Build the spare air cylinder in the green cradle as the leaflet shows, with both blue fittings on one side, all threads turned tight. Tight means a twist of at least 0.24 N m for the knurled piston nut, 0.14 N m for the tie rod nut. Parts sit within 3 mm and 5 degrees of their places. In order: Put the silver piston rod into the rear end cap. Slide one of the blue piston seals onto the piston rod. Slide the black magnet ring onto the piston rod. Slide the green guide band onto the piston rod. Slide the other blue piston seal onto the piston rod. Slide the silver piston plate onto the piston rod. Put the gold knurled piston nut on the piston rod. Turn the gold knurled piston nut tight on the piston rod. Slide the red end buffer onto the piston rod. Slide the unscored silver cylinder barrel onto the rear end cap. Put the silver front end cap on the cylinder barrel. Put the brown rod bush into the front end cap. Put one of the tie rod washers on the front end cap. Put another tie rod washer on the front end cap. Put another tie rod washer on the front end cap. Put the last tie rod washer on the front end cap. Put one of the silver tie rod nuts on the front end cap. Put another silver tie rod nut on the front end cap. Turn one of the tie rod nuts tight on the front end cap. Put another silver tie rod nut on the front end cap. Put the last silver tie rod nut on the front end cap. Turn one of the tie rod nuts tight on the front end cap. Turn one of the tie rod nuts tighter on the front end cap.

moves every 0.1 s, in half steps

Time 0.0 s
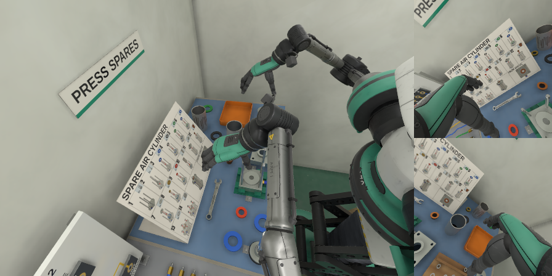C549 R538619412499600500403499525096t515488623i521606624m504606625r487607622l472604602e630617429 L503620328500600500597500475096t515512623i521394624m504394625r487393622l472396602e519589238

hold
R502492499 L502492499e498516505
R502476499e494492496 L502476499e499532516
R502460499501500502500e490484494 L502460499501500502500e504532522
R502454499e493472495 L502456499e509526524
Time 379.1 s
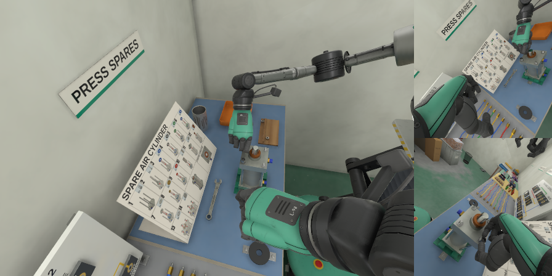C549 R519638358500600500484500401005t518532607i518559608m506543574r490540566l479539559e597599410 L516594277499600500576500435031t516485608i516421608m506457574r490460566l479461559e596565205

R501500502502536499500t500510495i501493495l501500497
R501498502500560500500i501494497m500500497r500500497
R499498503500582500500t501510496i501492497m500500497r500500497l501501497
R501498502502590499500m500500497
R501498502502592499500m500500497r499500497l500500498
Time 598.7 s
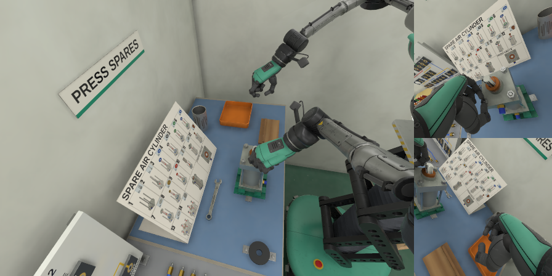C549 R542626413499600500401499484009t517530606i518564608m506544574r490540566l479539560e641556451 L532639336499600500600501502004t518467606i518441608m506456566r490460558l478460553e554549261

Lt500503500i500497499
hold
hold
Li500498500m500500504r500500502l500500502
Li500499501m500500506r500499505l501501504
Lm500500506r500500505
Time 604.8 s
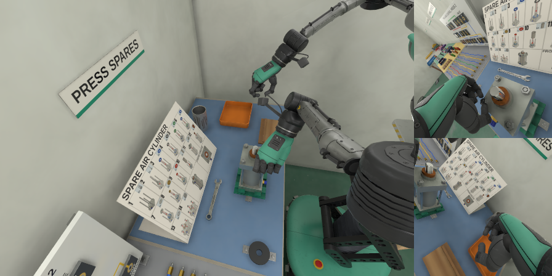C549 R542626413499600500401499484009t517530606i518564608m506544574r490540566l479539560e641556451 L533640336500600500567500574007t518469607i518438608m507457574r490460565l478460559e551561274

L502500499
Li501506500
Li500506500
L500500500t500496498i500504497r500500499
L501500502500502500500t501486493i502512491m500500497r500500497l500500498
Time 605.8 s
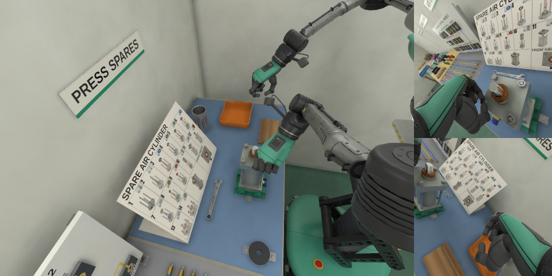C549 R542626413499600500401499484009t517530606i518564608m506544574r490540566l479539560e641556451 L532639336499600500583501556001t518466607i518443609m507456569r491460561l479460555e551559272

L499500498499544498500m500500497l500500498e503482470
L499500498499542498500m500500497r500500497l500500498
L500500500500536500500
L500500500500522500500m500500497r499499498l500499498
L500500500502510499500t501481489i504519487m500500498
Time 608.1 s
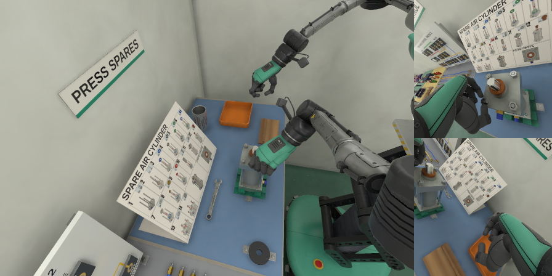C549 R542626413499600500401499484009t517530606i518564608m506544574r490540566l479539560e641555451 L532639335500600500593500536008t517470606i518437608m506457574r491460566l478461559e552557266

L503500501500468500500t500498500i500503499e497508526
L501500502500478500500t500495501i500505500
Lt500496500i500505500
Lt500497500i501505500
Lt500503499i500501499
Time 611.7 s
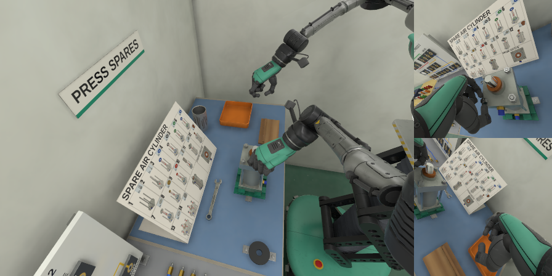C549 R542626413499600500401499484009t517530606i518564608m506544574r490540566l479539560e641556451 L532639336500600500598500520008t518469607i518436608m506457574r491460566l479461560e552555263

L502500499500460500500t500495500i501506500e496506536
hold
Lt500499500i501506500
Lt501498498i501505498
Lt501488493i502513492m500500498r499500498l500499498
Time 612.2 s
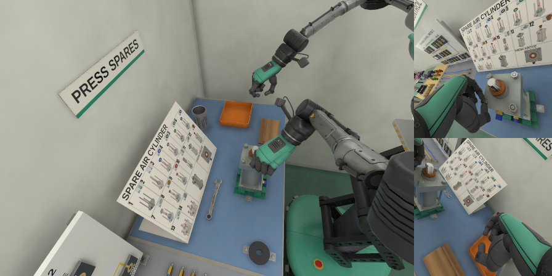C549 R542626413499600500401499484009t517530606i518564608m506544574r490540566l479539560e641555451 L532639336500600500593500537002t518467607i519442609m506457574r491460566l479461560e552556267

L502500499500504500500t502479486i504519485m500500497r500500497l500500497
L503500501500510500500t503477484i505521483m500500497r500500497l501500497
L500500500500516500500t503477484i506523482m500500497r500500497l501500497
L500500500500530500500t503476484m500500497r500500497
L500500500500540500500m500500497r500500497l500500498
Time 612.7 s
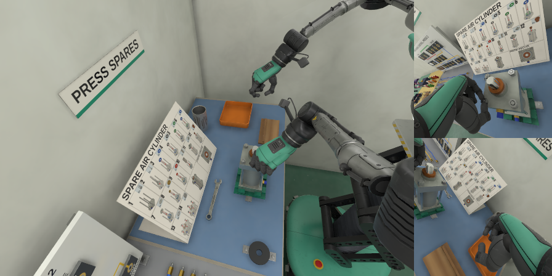C549 R542626413499600500401499484009t517530606i518564608m506544574r490540566l479539560e641555451 L532640335500600500597500524001t519466606i518443608m506457569r490460561l479461555e552555264

L498500501500544500500m500500497r500500497l500500498
L499500503500546500500
L499500503500542500500m500500497r500499498l500499498e509486469
L499500503500536500500
L500500504500524500500
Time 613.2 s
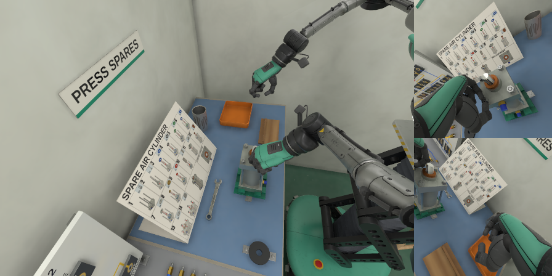C549 R542626413499600500401499484009t517530606i518564608m506544574r490540566l479539560e641556451 L532639335499600500599501486001t522466607i518442609m506456565r491460558l479460552e554553255

Lt499481488i504519486m500499499r500499499
Lt499493497i501507496m500499500r499500500
Lt500501500i500499500m500500501r500501500
Lt500502500
Lt500502500i500498500
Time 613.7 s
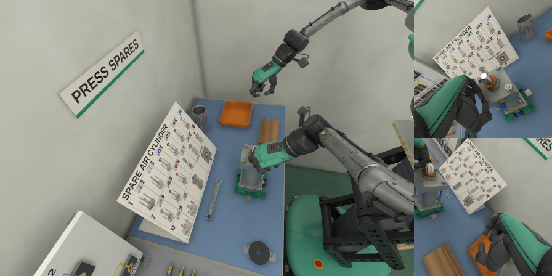C549 R542626413499600500401499484009t517530606i518564608m506544574r490540566l479539560e641556451 L532639336499600500598501481004t521467607i518441609m506456565r491460558l479460552e554553254

Lt501503500i500498499
Lt500505500i500495499m500500501r500500502l500500502
Lt498503500m500501505r500500503
Lt497500500i500498499m500500506r500501503l500501505
Lt497498500m500500506r499499504
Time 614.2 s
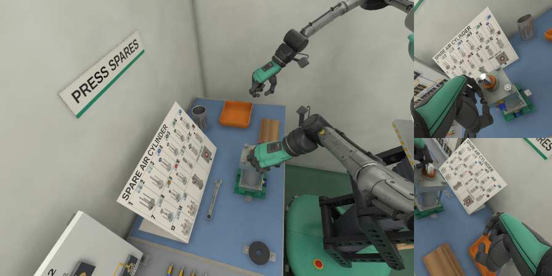C549 R542626413499600500401499484009t517530606i518564608m506544574r490540566l479539560e641556451 L532639336500600500598500481010t520471607i518436608m506457570r491460560l479460555e554553254

Lt498498500m500500504r499499504l500500503
Ll500500502
Lr500500502l500500502
Lm500499501r500500502
hold
R498500496t500499500i500501500 L502498499
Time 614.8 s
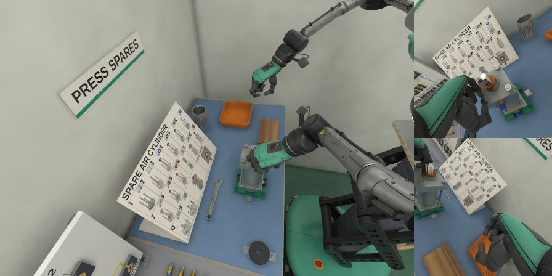C549 R542626413499600500401499484009t517530606i518564608m506544574r490540566l479539560e641556451 L532639336500600500598500481008t518469607i518436608m506456574r490460566l478461559e554553254

R494502483500494500500 L502490499
R487502464500488500500 L500482500i500501500
R475506441500480500500 L500480500
R467508420500474500500 L498482496
R462508411500472500500 L493486477500506500500
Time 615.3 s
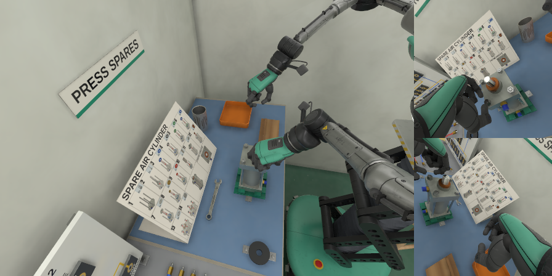C549 R535627399500600500405500467010t517529606i518565608m506544574r490540566l479539560e630554448 L532635335499600500598501481008t518469607i518437608m506456574r490460566l478461559e555551253

R463510409500470500500e425490466 L486488453500512500500
R462508407498470501500 L479486428500520500500
R463508409498470501500 L476484407500526500500e558512388
R463508409498470501500 L471484398500528500500e573534378
R464508411500470500500 L471484396499528498500e583540389
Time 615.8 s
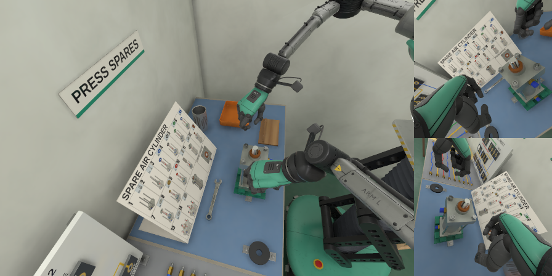C549 R524630374500600500419500442010t517529606i518565608m506544574r490540566l479539560e609555437 L525631313500600500592500460008t518469607i518437608m506456574r490460566l478461559e568554227

R464504415499472503500 L470482394500528500500e589534406
R471514423498474501500 L470486394500528500500e587536423
R477512449498482501500 L469480397500528500500
R487518475 L471484403500526500500
R498514492501498502500 L478488424498522501500
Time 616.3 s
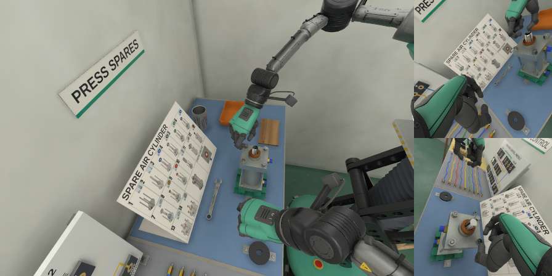C549 R518634359500600500429500429010t517529606i518565608m506544574r490540566l479539560e597560426 L517627285500600501579501439008t518469607i518437608m506456574r490460566l478461559e590562208

R500504500 L486490449498516501500
R501500502 L494494474
hold
L500500500500502500500
hold
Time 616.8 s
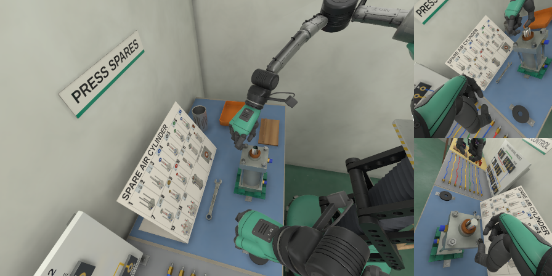C549 R518634359499600500430500429010t517529606i518565608m506544574r490540566l479539560e597560426 L515626280500600501576501435008t518469607i518437608m506456574r490460566l478461559e594563206

L500500500
R500500500500498500500
R500504500497488499500t500503499i500497499r500500499l500500499
R498508501497478499500t500501500i500499500r500499500l501500500
R497510504500470500500t500502499i500498499r500500499
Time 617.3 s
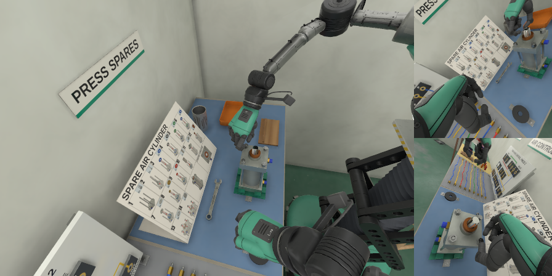C549 R518635359500600500438500421008t517531606i518563607m506544574r490540566l479539559e597564426 L515626280500600501576501435008t518469607i518437608m506456574r490460566l478461559e594563206

R497512504500468500500t500499500i500500501r500500501l500500501
R498512501498470501500
R500510500498474501500t500501501i500498501
R500504500500484500500t500504501i500495500
Ri501494499r500500499
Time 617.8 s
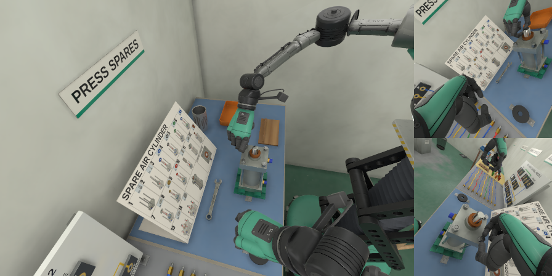C549 R518638360500600499457500410004t517533607i518560608m506544574r490540567l478539560e596571423 L515626280500600501576501435008t518469607i518437608m506456574r490460566l478461559e593563206

R500500500t501504500i501494500
Rt500498499i500499499
R500500500500502500500t501508495i501491495m500500499r500500499l501500498
Rt502517489i503484488m500500497r500500497l501500497
R501500502500508500500t503523486i505479485
R501500502500518500500t503522486m500500497r500500497l501500497
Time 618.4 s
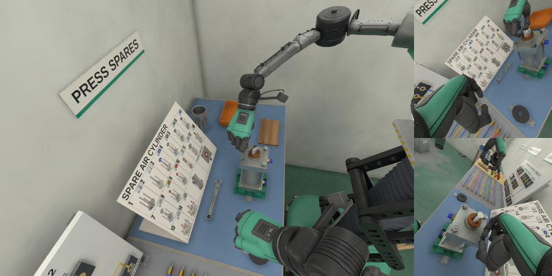C549 R517638360500600499454500411001t518535606i519558608m506544572r490540563l479539557e596571424 L515626280500600501576501435008t518469607i518437608m506456574r490460566l478461559e593563206

R503500501500530500500t503523485i504477483m500500497r500500497e505472511
R501500502502540499500i505477483m500500497l500500498
R501502502502544499500m500500497r500500497l500500498
R501502502502546499500
R501502502502542499500m500500497r500501497l500501498
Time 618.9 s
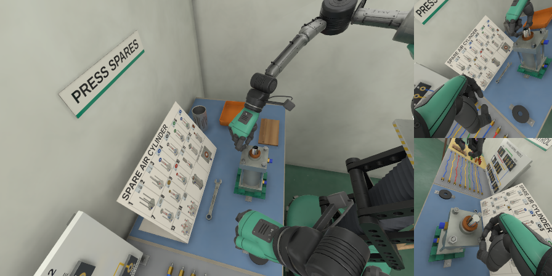C549 R518638360500600500426500433001t516535606i519558608m507544567r491540559l479539554e597561425 L515626280500600501576501435008t518469607i518437608m506456574r490460566l478461559e593563206

R501504502501536497500e493458486
R500504500499524498500m500500497l500501498
Rr499501499
hold
Rt505523484m500501499r499501499l500501499
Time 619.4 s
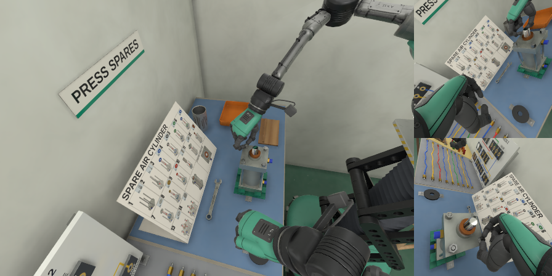C549 R518637360500600499415499447001t516535606i519558608m507544564r490541557l479541552e596555424 L515626280500600501576501435008t518469607i518437608m506456574r490460566l478461559e593563206

hold
hold
Rt502512493i502487492
Rt499500500i500499500m500499500l500499500
Rt499499500i499501500
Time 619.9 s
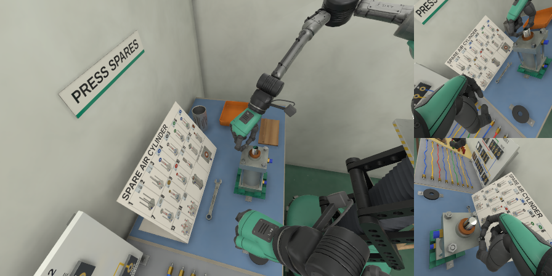C549 R517638360500600499415499447001t517535606i523557608m507545563r490542556l478541551e596555424 L515626280500600501576501435008t518469607i518437608m506456574r490460566l478461559e593563206

Rt499498500i496502500
Rt500498500i499503500
R500500500t500497500i499503500
Rt500496500i499503500
Rt500498500i499503500m500500502r500499501l501500501
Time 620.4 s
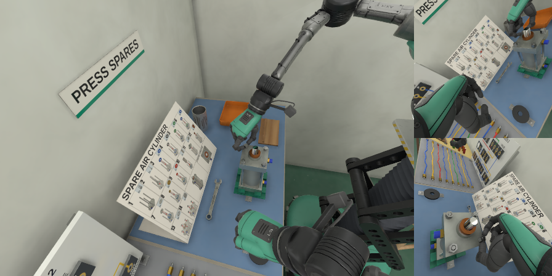C549 R518638360500600499415500447008t516531606i519562608m507544563r490542556l478541551e596555424 L515626280500600501576501435008t518469607i518437608m506456574r490460566l478461559e593563206

Rt501500500m500499506r500500503
Rr500499504l501499505
Rm500500506r500499507
Rt501500500i500500499m500500505l500499503
Rm500500505r500500504l500500502
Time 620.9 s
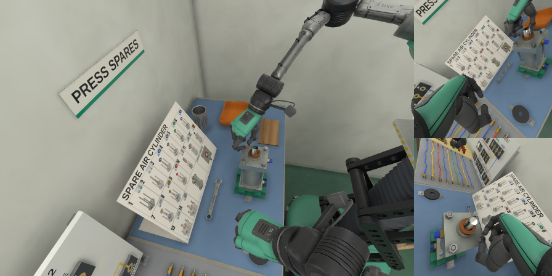C549 R518638360500600499415500447008t517531606i518564608m507543571r490540564l478539556e596555424 L515626280500600501576501435008t518469607i518437608m506456574r490460566l478461559e593563206

Rr500500502l500500502
hold
R500498500500496500500r500500501l501500502
R500498500503490501500
R500498500501482502500
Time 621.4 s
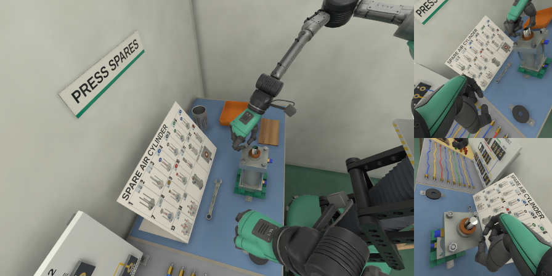C549 R518638360500600500417500444008t517530606i518564608m507543574r490540566l479539559e596556424 L515626280500600501576501435008t518469607i518437608m506456574r490460566l478461559e593563206

R501496497500474500500
R500498500500478500500t500505500i500495500
R500500500500488500500
Ri500495500
Rt500497500i500495500
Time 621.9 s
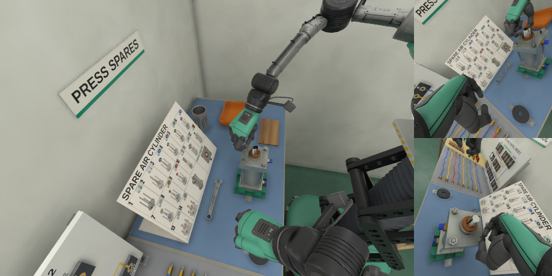C549 R518638360500600501426500432003t517534607i518559608m507543574r490540566l479539559e596560425 L515626280500600501576501435008t518469607i518437608m506456574r490460566l478461559e593563206

R500500500500502500500t500498500i500499500
R500500500t501508495i502492495m500500499r500500499l500500499
R500500500500504500500t502518490i503484489m500500497r500500497l500500497
R501500502500512500500t503523486i505480485
R503500501500524500500m500500497r500500497l501501497e496470491
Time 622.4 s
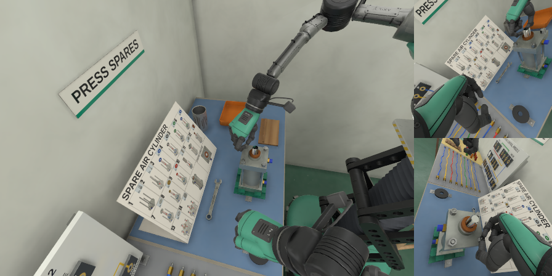C549 R518638360500600500423500436001t518534606i519558607m507543572r490540564l479539557e596559424 L515626280500600501576501435008t518469607i518437608m506456574r490460566l478461559e593563206

R503500501500536500500t503523485i504478484m500500497r500500497
R501500502502544499500m500500497l501501498
R501502502502546499500m500500497r500500497l500500498
R501502502502544499500
R501502502500540500500i505477483m500500497r500501497l500500498
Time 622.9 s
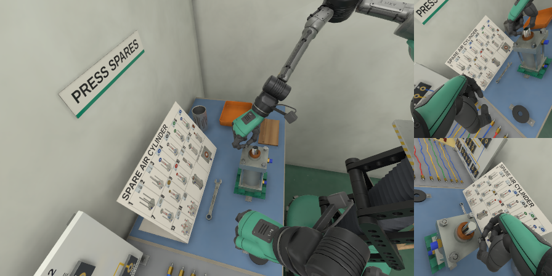C549 R518637360500600501405500469001t516535606i519558608m507543567r490540560l479540553e595551421 L515626280500600501576501435008t518469607i518437608m506456574r490460566l478461559e594564206

R499502503500530500500
R499502503500516500500m500500497r500501498l500501498
hold
hold
Rt504518489i503482488m500501499r500501499
Rt501507497i501493497m500501500r500501500
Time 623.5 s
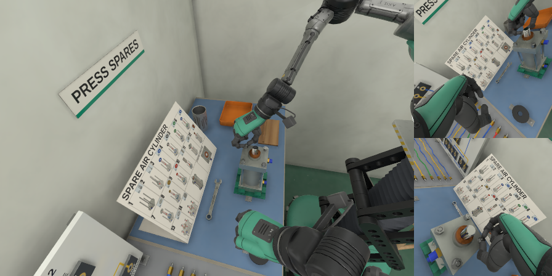C549 R518637360499600500402499482001t516535606i519558608m507544564r490541557l478541551e594552420 L515626280500600501576501435008t518469607i518437608m506456574r490460566l478461559e594564206

Rt500499500i499500500m500500501r500500501
Rt500498500i500501500r500499501
Rt500498500i500502500
Rt500497500i500503500
Rt500496500i500504500
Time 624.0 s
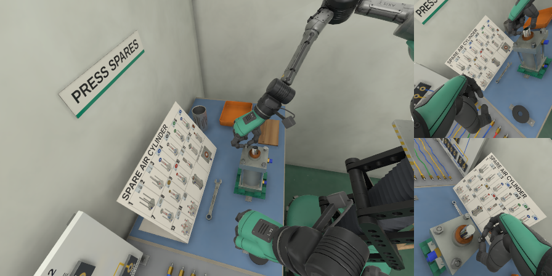C549 R518638360500600500402500482005t516532606i519560608m507544564r490541558l478541551e594552420 L515626280500600501576501435008t518469607i518437608m506456574r490460566l478461559e594564206

hold
Rt501500500i499502500m500499504r500500502l500500503
Rm500500506l500499503
Rt501501500m500500506r500499506l501498506
Ri500500499m500501505
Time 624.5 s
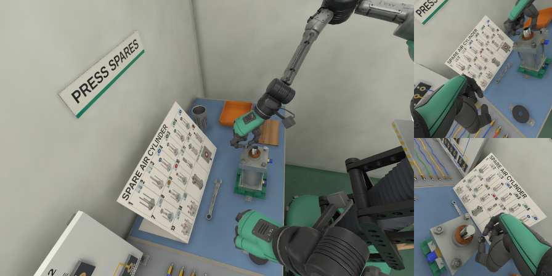C549 R518638360500600500402500482008t516530606i518563608m507543569r490541560l478540554e594552420 L515626280500600501576501435008t518469607i518437608m506456574r490460566l478461559e594564206

Rt501500500m500500504r500500504l500500503
Rr500500502l500500502
R502500499500496500500r500500502l500500502
R502502499500488500500
R500502500499482498500e503492501
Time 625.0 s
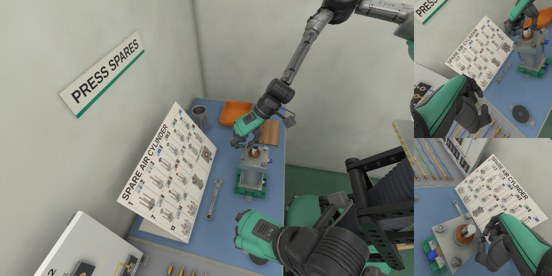C549 R518638360500600500402500480008t517530606i518563608m507543574r490540565l479539559e594552421 L515626280500600501576501435008t518469607i518437608m506456574r490460566l478461559e594564206

R500500500499480498500t500503500i500498500
R500500500500486500500t500505500i500495500
hold
Rt500502500i501495500
Rt500498500i500499500
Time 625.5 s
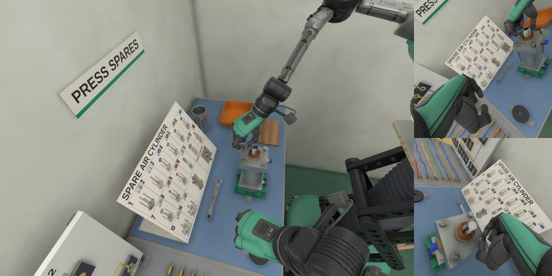C549 R518638360500600500405500468003t517534607i518559608m507543574r490540566l479539559e595551421 L515626280500600501576501435008t518469607i518437608m506456574r490460566l478461559e594564206

Rt501507495i502492495m499500499r500500499l500500499
R500500500500502500500t502517490i503484489m500500497r500500497l500500497
R500498500500510500500t503523486i505479485l501500497
R502498499500518500500m500500497r500500497
R502498499500530500500t503523485i504478484m500500497r500500497l501501498
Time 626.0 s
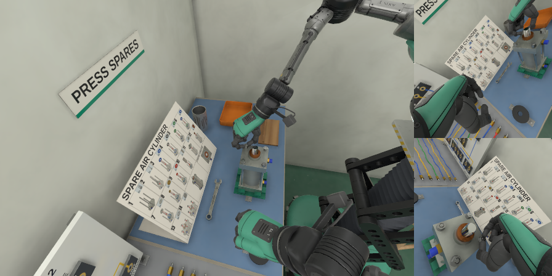C549 R518638360500600500402500478001t517535606i518558608m506543570r491540562l479539556e594551420 L515626280500600501576501435008t518469607i518437608m506456574r490460566l478461559e594564206

R501500502500540500500m500500497l500500498
R501500502502544499500m500500497r500500497l500500498
R501500502502544499500i505477483m500500497r500500497l500500498e487496478
R501500502502542499500
R501500502502536499500m500500497r499501498l500501498
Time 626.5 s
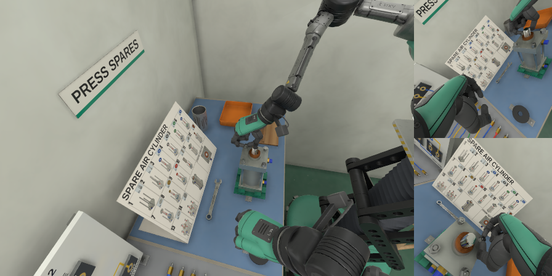C549 R518638360500600500401500517001t516535606i519558608m507543566r491540558l479540553e591552416 L515626280500600501576501435008t518469607i518437608m506456574r490460566l478461559e594563206

R501500502500522500500
R501500502499510498500
Rt505523484m500501499r500501499l500501499
hold
hold
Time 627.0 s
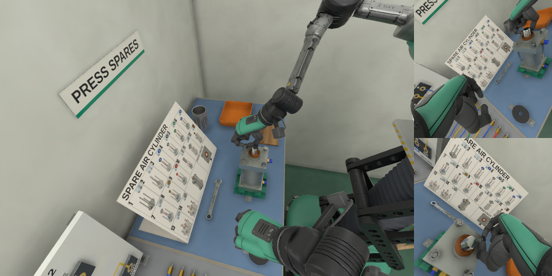C549 R518638360500600500403500524001t517535606i519558608m506544563r490541557l478541551e591553415 L515626280500600501576501435008t518469607i518437608m506456574r490460566l478461559e593563206

Rt502513493i502487492
Rt499500500i500499500m500499500
Rt499499500i499501500l500499500
Rt499498500i496502500
Rt500498500i499503500
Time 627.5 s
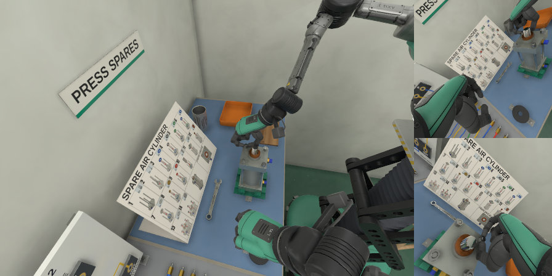C549 R518638360500600500403500524004t517533607i519559609m507543563r490541557l478541551e591553415 L515626280500600501576501435008t518469607i518437608m506456574r490460566l478461559e593563206

Rt500497500i499503500
Rt500496500i499503500
Rt500499500i499503500m500500504r500499502l501500502
R500500500i499502499m500500506r500499504l501499505
Rt501501500m500501507
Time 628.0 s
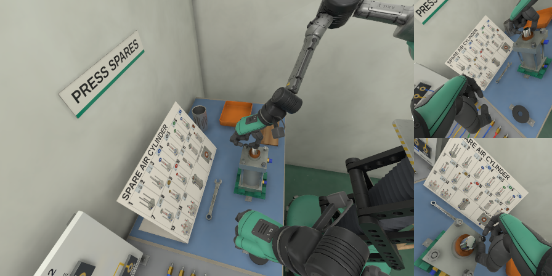C549 R518638360500600500403500524008t517530607i518564608m507543568r490540560l479540555e590553415 L515626280500600501576501435008t518469607i518437608m506456574r490460566l478461559e593563206

Rm500500506r500500506
Rm500500505l500500502
Rr500500504
Rl500500502
hold
R500498500500490500500
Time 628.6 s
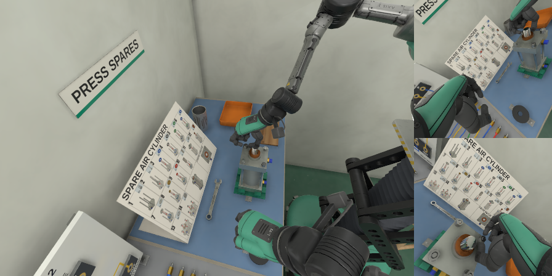C549 R518638360500600500403500524008t517530607i518564608m507543574r490540566l478540558e590553414 L515626280500600501576501435008t518469607i518437608m506456574r490460566l478461559e593563206

R498498501501472502500l500500501
R498498501499450503500e517490525
R500498500498428501500
R499498498499420498500e518486522
R499498498497430499500e508486507
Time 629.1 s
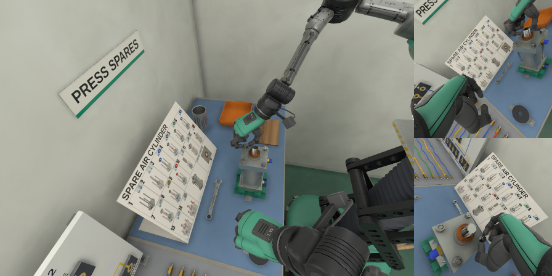C549 R518638360501600501404501474008t517530607i518564608m507543574r490540566l478540559e594551420 L515626280500600501576501435008t518469607i518437608m506456574r490460566l478461559e593563206

R497498499498440501500
R496498497499444503500e510542524 Le500500500
R496494497496442502500e513582536
R499498503498438501500e514596529
R500500504498446501500i500496500
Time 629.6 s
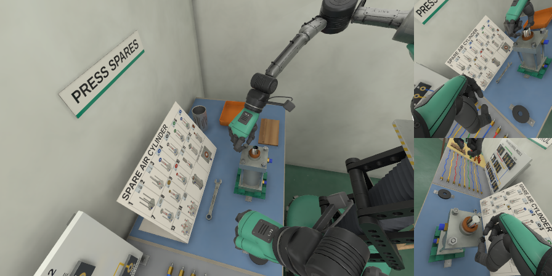C549 R518638360500600500432500427008t517530607i518564608m507543574r490540566l478540559e597564425 L515626280500600501576501435008t518469607i518437608m506456574r490460566l478461559e594564206

R501500502498470501500i500495500
Ri501495500
Ri501495500
Rt500502499i500498499
Rt501509496i501493495m500500498r500500499l501500499
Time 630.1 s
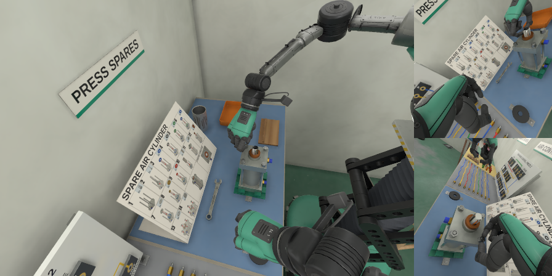C549 R518638360500600500442500418005t517531607i518559608m507543574r490540566l478540559e597568425 L515626280500600501576501435008t518469607i518437608m506456574r490460566l478461559e594564206

R501500502500504500500t502517491i503485490m500500497r500500497l501500497
R500500500500512500500t503522487i505480485m500500497
R501500502502522499500m500500497r500500497l501500498
R501500502502532499500t503522486i505478484m500500497r500500497l500500498
R501502502500542500500m500500497l500500498
